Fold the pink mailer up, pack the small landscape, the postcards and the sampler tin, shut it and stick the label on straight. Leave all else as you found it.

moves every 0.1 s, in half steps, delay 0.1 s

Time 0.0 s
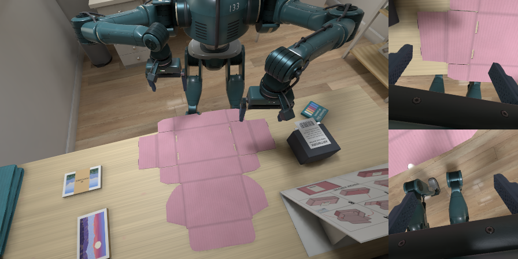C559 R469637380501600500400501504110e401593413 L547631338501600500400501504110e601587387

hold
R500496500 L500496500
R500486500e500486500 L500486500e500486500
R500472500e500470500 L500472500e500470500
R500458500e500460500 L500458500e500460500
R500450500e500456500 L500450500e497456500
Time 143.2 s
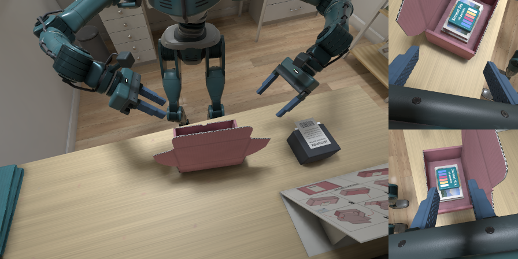C559 R475601330572569496512481403042e390582390 L551621346441575471462506592093e614591429

Re524546496
Re527544496
Re531546497
Re525534497
hold
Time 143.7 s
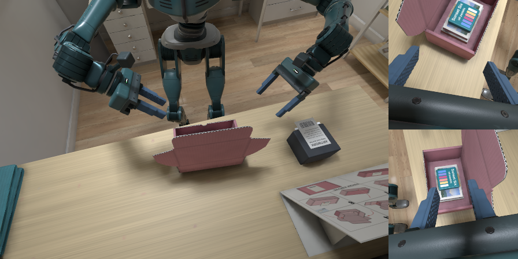C559 R475601330572569496512481403042e396595389 L551621346441575471462506592093e614591429

hold
R499500494 L501498493500500500460
R504494463 L505494458500500500460
R511488429 L510488418500500500460
R515488417500500503500 L513486398500500500460
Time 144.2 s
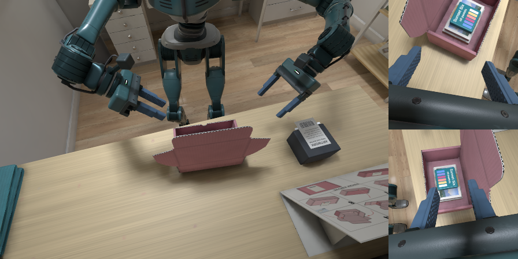C559 R475600327572569495512481403042e400595388 L552621343441575471462507592083e613592426

R516494423 L511484404500498500465
R520502439 L505488443
R525512456 L502496478
R531524474
R537532486 L500500500500500500500
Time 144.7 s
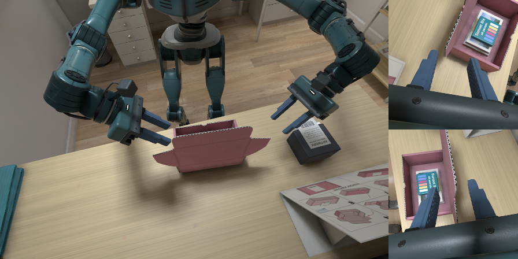C559 R481600310572570496513482403042e418583380 L554618324441575471462506592039e603594411

R539538493
R537536496
R524522499
R508508499
hold
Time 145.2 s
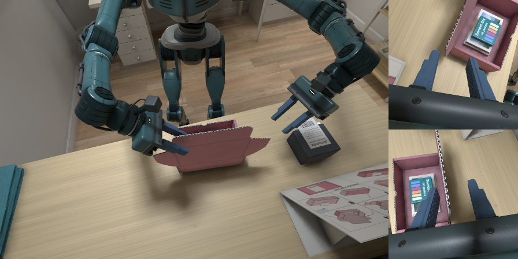C559 R490608308572570496513481403042e426585380 L554618324441575471462506592039e603594411

hold
R498500512500500500460
R497500523500500500460
R496502527500500500463
R496502527496500499500
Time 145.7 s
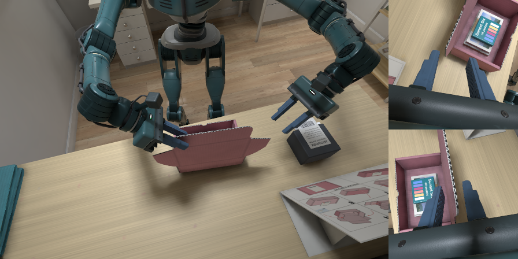C559 R489609311571570495512481403023e422588380 L554618324441575471462506592039e603594411

R496504530481500498500
R496508537465498495500
R496508540454498494500
R496512540445498492500e422564553
R497516539435498491500
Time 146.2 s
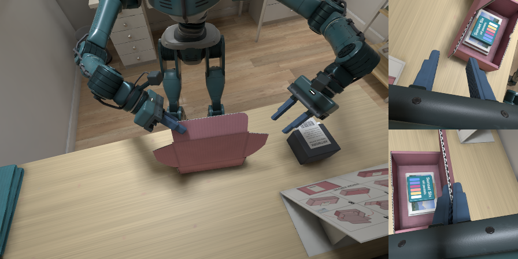C559 R488610320574564477512455411002e407601387 L554618324441575471462506592039e603594411

R497518536431498490500
R499520527431498490500
R501520518431496490500
R500520516429496492500
R501520511428498491500
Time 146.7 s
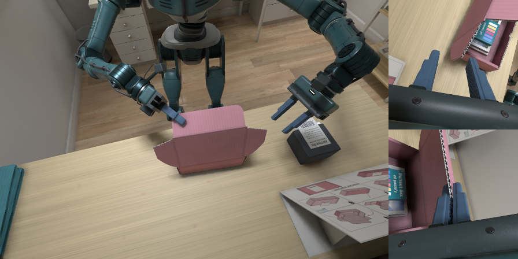C559 R487616328578528445505408460002e391621408 L554618324441575471462506592039e603594411

R502520507429498492500
R504520501434500493500
R499520494437502493500e473456476
R496518489437502493500e492456462
R496518489434500493500
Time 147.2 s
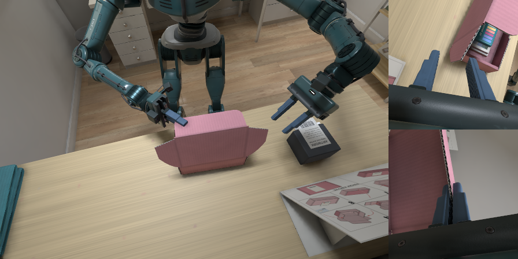C559 R487621328579489439498401514002e386620410 L554618324441575471462506592039e603594411

R502518488431498493500
R503518487431498493500
R502510491451498497500
R501504498
R500500500
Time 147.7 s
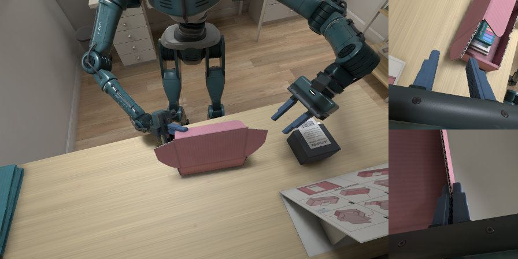C559 R487625325577456454491422562002e398621403 L554618324441575471462506592039e603594411

R500500500499500502500
hold
R500498500497500503538
R499500502
R496504502499500502500
R492508504
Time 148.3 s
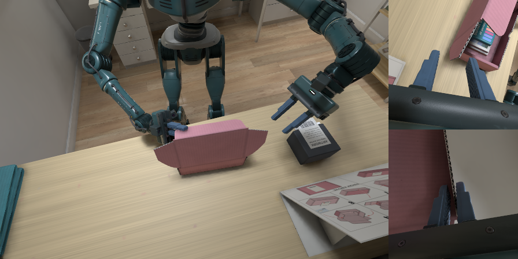C559 R487624325577456454492422562019e398621403 L554618324441575471462506592039e603594411

R487510507
R472510516512500502500
R452508528530500504500e428480532
R441502519546502504500e415468539
R443498500559506504500e423462535
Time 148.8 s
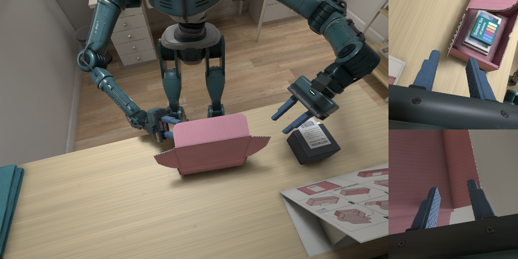C559 R479627329578464448494414550040e385618409 L554618324441575471462506592039e603594411

R449494480568508501500
R449490467576508502500
R450488460578508501500
R452488461578510501500
R459490465580512503500
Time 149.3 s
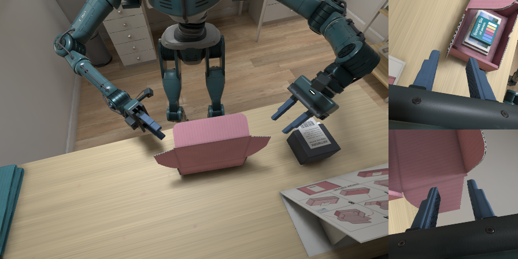C559 R467625323574502433496400493040e374607413 L554618324441575471462506592039e603595411

R468492466580512503500
R478490470580510503500
R489488476580510503500
R498488480578510501500e542454444
R502486478578510501500e559454437
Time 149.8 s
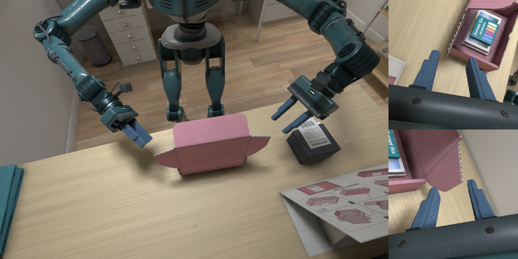C559 R459622315568550446494431428040e374591404 L554618324441575471462506592039e603595411

R505486481578510501500e573458435
R505484484578510501500
R503486493557506502500
R501492498524502502500
hold
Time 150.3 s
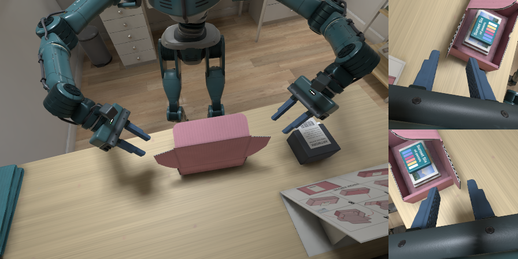C559 R461617311565575485487491401040e393581388 L554618324441575471462506592039e603594411

hold
hold
hold
hold
R500502500
hold
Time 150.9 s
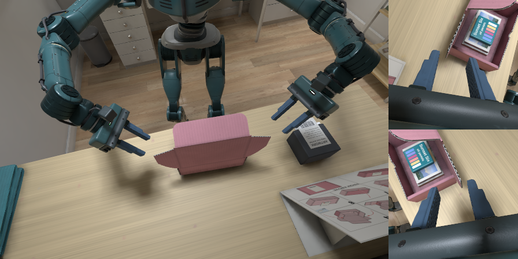C559 R460617311564575486487493401040e394580387 L554618324441575471462506592039e603594411

R500502500
hold
hold
R516514490503498500496 L494514495502498501496
R533530481504496501500 L485528490504494501500
R541538481504496501500 L477538487
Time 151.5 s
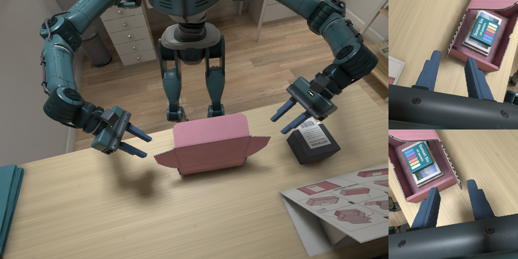C559 R462620310564576488488494401036e396581386 L553619323441575471461505592035e603595410

R536538488 L471540485
R533540494 L468540485
R529536495 L472536487
R520522498 L483522492
hold
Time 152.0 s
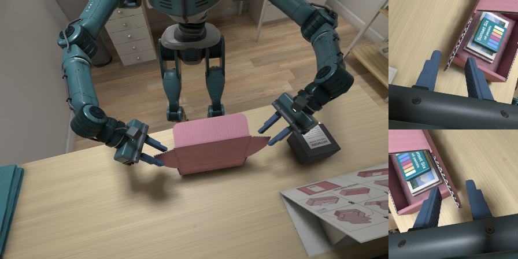C559 R472630307564576490489496401036e407585383 L546630320441576471460504591035e598599407

hold
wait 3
L500500500
R501498498
hold
hold
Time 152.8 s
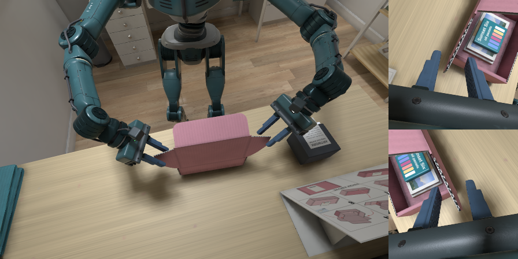C559 R472630307564576490489496401036e408586383 L545630319441576471460504591035e598600407

hold
R499500507500500500464 L498500506500500500464
R499502514 L497500513498500499500
R497502516497500500500 L497500516
R499500514 L497502513497500500500
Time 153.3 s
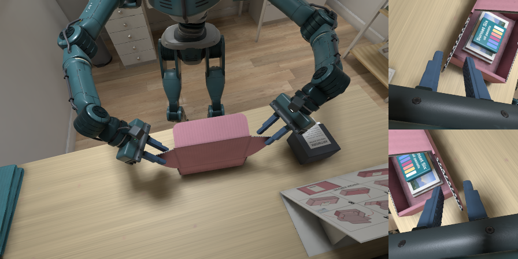C559 R472630308564576489489495401025e406586383 L545630321442576470460505591026e599600408

R500500510 L497502507
R499502504500504500500e488496506 L498500506500496500500
R501502506500524497500e464494512 L497502507502476501500
R502502514500546497500 L493502512500454503500
R505502519501556496500 L490502515502444504500
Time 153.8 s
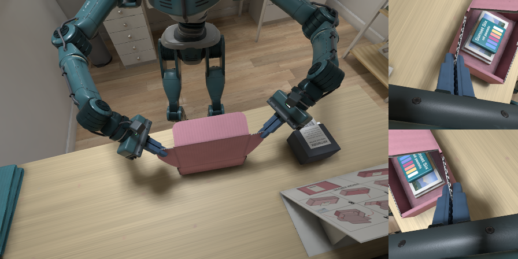C559 R472630311563575481477494403002e396585387 L544630323445575462449506586002e603600414

R508502519501556496500 L489502514502444504500
R512502517501554496500 L488502511503444503500
R513502518501554496500e489480504 L487502510505444504500
R515502517501554496500e500498500 L485502509503444505500
R516502513501554496500e513504493 L482502509503444505500
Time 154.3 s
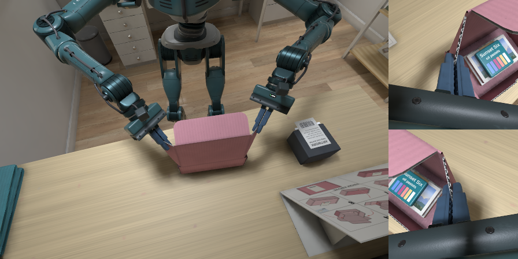C559 R474630315549574454435495424002e390580389 L541630327467573440415505553002e605601417

R518502509502556494500 L482502506503444505500
R519502508501556496500 L480502502503444505500
R521502506501556496500 L482504501503444505500e447524455
R520502503501556496500 L480504499503444505500
R520502501501556496500 L481504498502444504500
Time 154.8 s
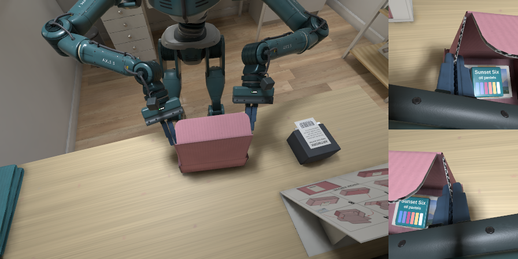C559 R478630319518573434404499472002e401583384 L536630328503572431400502497002e592609406

R519502502498554496500 L481504498501446506500
R512510514487536494500e535514492 L487512510487466503500
R503516525469514493500e496522505 L494518523473488499500
R496522533464502494500e481532511 L495524532464498497500
R495526532462500493500e484540513 L495526532463500496500
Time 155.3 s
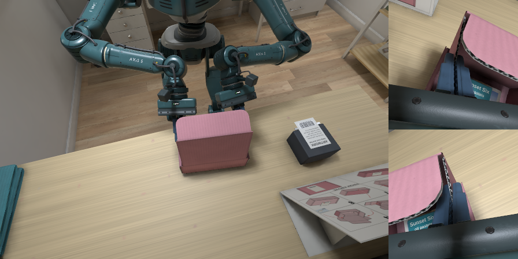C559 R481631321499564423400503503002e409587382 L532632330524564427406497466002e584614403

R495530529462500493500e489546514 L495526529464500494500
R496532527464500494500e496550515 L496528527464500494500
R496534527464500494500e504550514 L496530525464500494500
R496538525465500492500e509548515 L497530523464500494500
R495540522465500492500e513550516 L497532520464500494500
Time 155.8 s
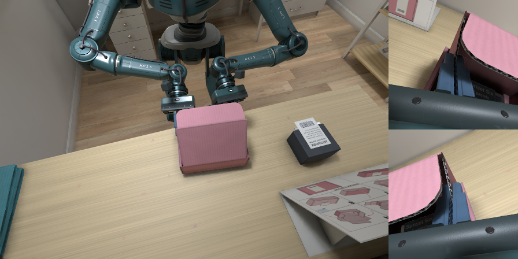C559 R480638329502530405400509500002e407598386 L531639338527531409406490468002e586623413

R497540520467500494500e517550517 L496532517464500494500
R497530513481500495500 L497520510478500495500
hold
hold
R500510503504500501500 L500500500
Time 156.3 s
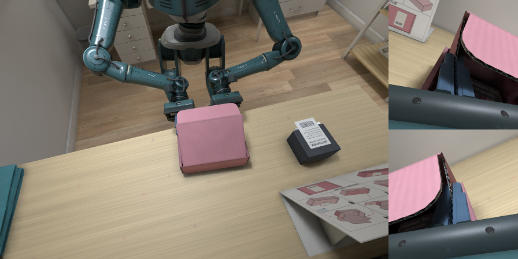C559 R479643333503505400401514497002e410607389 L530645342528505404405486471002e584628418

R500500500500500500500
hold
hold
hold
R500500500500500500500
hold
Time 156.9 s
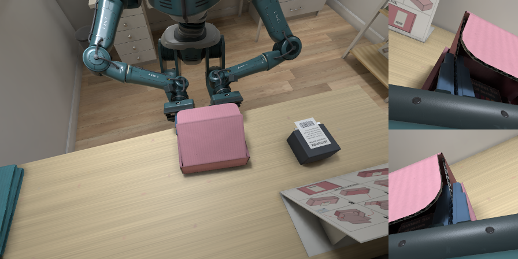C559 R479643333503505400401513497002e410607389 L530645342528506404405486471002e585628418

hold
hold
hold
R500500500500500500500
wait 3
R500500500500500500520
hold
hold
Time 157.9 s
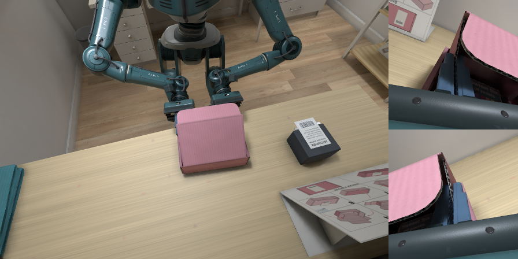C559 R480643333503506400401513498013e410607389 L530645342528507404405486471002e585628418

hold
hold
hold
R499502514501500498500
R495504550
R485502570506498499500e477506510
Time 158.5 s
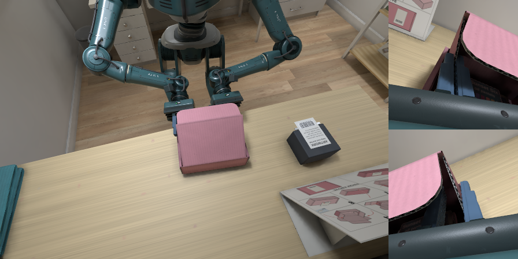C559 R479643335503506400401513498022e409608390 L530645342528507404405486471002e585628418

R459496551513496503500e450482508
R436488513524494509500e421452509
R428484481538488513500e406420512
R442480461549486516500e411412515
R472474452555484518500e440430514
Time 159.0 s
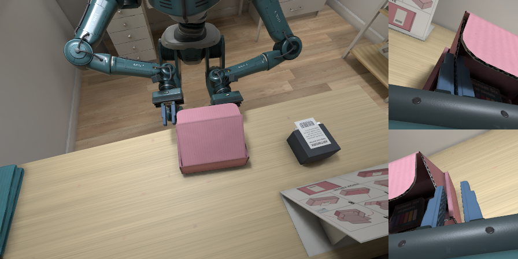C559 R468642342508525403401508494022e394599392 L530645342528507404405486472002e585627418

R499472450557482518500e472454506 L500500500
R512470450560482518500e502464491
R519474454562482519500e529476477
R532478457560482518500e554482464
R547486461559482516500
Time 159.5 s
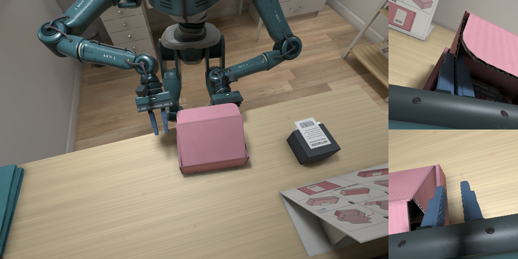C559 R466635329513572431402498480022e388586391 L530645342528507404405486472002e585628418

R562494468553482517500
R578502476544484515500
R588510483537488512500
R588516486531490509500
R581522488525492507500
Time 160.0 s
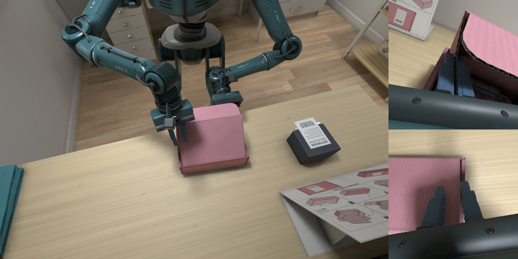C559 R485633321509596473407498464022e418581380 L530645342528507404405486472002e585628418

R569526494518496507500
R556528501509498505500
R543532507
R529528508
R515516504
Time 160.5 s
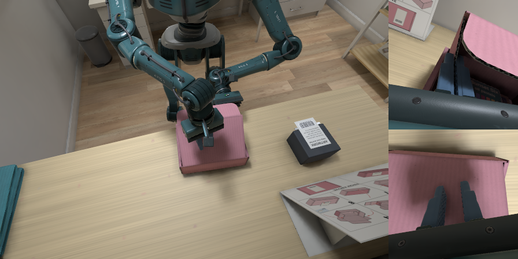C559 R504641321506599488409500459022e448584382 L530645342528507404405486472002e585628418

R503504500500500500500
R500502500
hold
hold
L500498500497500500520
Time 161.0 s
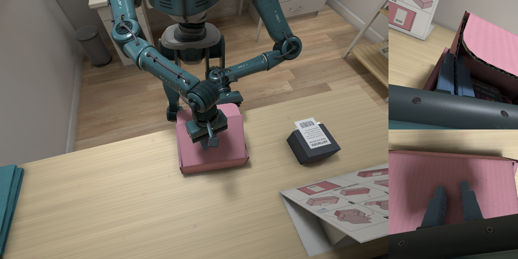C559 R505642322506599488409500459022e449584382 L530645342528508404405486471002e585628418

hold
hold
hold
L499500502
L490498528
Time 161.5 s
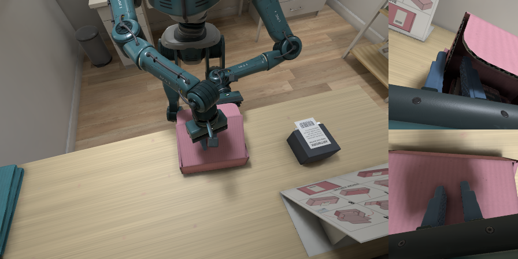C559 R505642321506599487409500459022e448584382 L530645342528506404405486472022e585628418

L481496562
L470496576
L460494573e477524512
L436490554501500498500e451528497
L412482537504502498500e425544501
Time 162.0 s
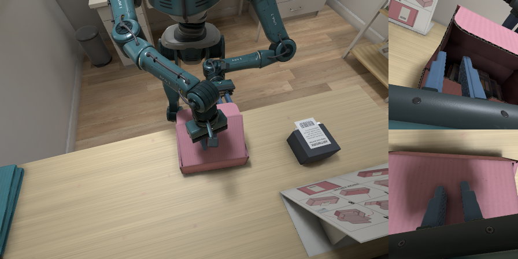C559 R505642322506599487409500459022e448584382 L520643359527507404405486472022e579634421

L414462524514508496500e426546515
L437440514525512494500e445534517
L468432498529514493500e464516507
L492442481529514493500e483498486
L504466463523514493500
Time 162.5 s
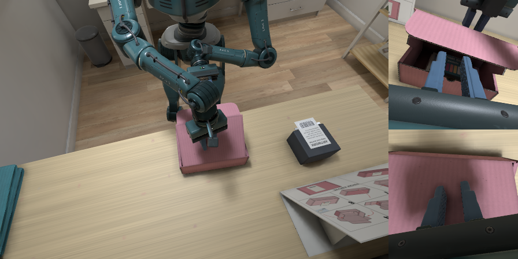C559 R505642322506599487409500459022e448584382 L507629360519527405402496480022e566640422

L507494449517510495500
R500504503 L507528459510506498500
R499508507 L503556480
R500512510 L503564487
R500510510 L502560481e511502509
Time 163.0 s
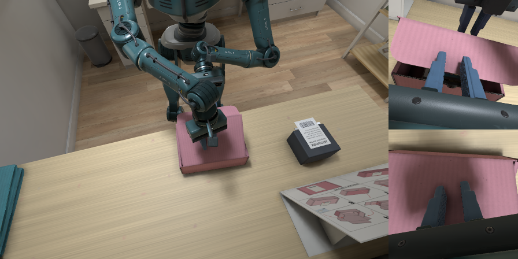C559 R504643322506599487409500459022e448584382 L508636352515534407401500485022e568639421

R500512510 L503552477e509498502
R498514512 L503544480
R499516514 L503536490
R499518514 L501530496
R499520514 L500522500
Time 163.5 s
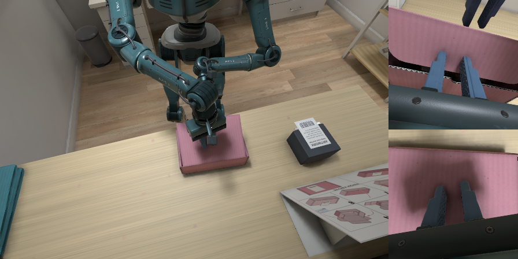C559 R504646325506599486408500460022e444587381 L508649348514534407401500485022e570640424

R497522513 L502516501
R497522513 L500512503
R498520512e498504499 L501508506
R499514507 L499504504
hold
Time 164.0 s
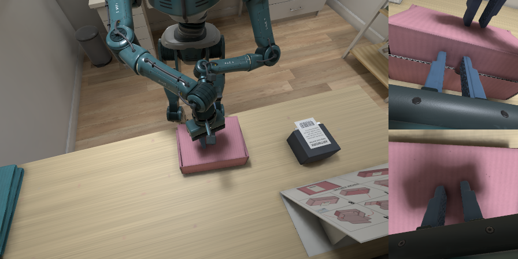C559 R504650327506599487408500460022e442588381 L508652350514534407401500485022e571640426

R500506503
hold
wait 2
R499510504 L497492516
R499514504 L498484532
R501518506 L507478542e513500513
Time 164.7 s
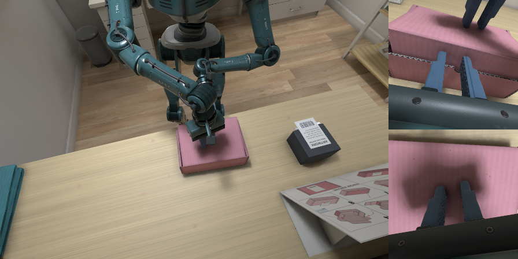C559 R504651327506599487409500460022e442588381 L508651352514534407401500485022e570641426

R501522506 L519476541e523496513
R499524504 L517484527e517496508
R499522504
R500518503
R499516502
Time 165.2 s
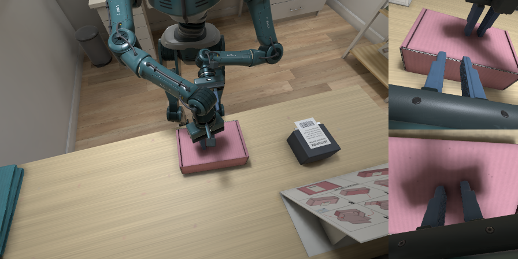C559 R504655328506599487409500460022e443591382 L511647359514534407401500485022e574640429

hold
hold
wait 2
R499472502
R495436503
R477424510
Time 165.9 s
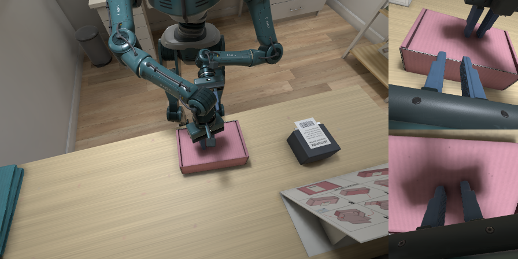C559 R504654328505599488409500459022e442590382 L511647359514534407401500485022e574640429

R452442521e426470489
R425464532498500499500e394480494
R405482542e378494505
R394490548498500499500e375496515
R394490548
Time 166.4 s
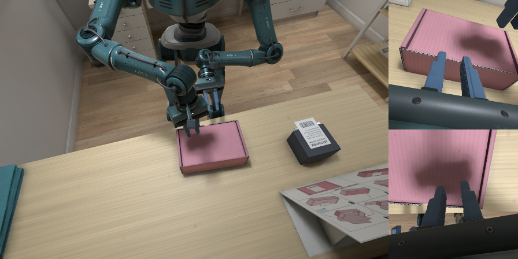C559 R488640334506599486409500459022e420584380 L511647359514534407401500485022e574640429

R391490549498500499500
R391492549
R393492550
R393492550500500500500
R393492547498500499500e400488573
